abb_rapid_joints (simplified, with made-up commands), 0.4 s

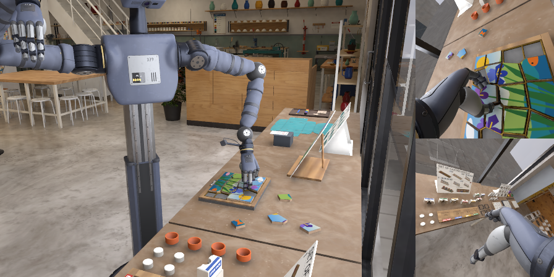R joints 109 69 -67 108 -94 98 -142, 478 -340 639, 0 0 -100, 100 0 0, 96, tips 15 -12 123, 21 106 124, 4 106 125, -13 107 122, -28 104 102. L joints -29 76 -39 106 -23 -19 89, 236 396 37, -12 3 -99, -97 22 12, 44, tips 15 -17 124, 24 -76 125, 7 -76 125, -10 -41 58, -21 -41 52. Torso joints 914. Camera 1532 -256 696, -90 33 -29, 35 94 -1
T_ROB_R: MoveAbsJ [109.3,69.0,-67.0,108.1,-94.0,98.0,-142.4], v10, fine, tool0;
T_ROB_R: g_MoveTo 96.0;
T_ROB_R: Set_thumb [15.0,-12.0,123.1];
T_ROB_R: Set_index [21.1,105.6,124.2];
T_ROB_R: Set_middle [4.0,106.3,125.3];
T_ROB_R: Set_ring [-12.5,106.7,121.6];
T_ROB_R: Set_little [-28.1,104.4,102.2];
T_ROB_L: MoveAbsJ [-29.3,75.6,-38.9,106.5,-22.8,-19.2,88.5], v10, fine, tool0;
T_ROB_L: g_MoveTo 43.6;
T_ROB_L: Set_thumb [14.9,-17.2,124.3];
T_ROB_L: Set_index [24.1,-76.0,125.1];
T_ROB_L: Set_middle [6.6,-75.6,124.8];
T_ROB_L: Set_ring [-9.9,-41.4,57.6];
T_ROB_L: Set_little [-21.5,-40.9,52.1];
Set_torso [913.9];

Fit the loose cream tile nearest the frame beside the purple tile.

T_ROB_R: MoveAbsJ [109.3,69.0,-67.0,108.2,-94.0,98.0,-142.4], v10, fine, tool0;
T_ROB_L: MoveAbsJ [-29.3,75.5,-38.9,106.5,-22.8,-19.3,88.5], v10, fine, tool0;
T_ROB_L: g_MoveTo 28.8;
T_ROB_L: Set_thumb [15.4,-23.8,123.5];
T_ROB_L: Set_index [23.7,-71.7,124.5];
T_ROB_L: Set_middle [6.5,-72.6,124.1];
T_ROB_L: Set_ring [-10.0,-41.5,57.4];
T_ROB_L: Set_little [-21.2,-40.9,52.1];
